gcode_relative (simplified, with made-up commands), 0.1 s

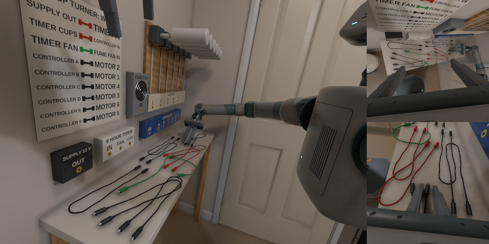R 618 -431 20, 8 70 -70, 99 -11 0, 26. L 594 162 514, 18 -49 -85, 0 -87 50, 128. Base. Camera 336 510 403, 31 -92 -25, -93 -34 10

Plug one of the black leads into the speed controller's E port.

T1 G91 G1 X-0.3 Y0.3 Z-0.1
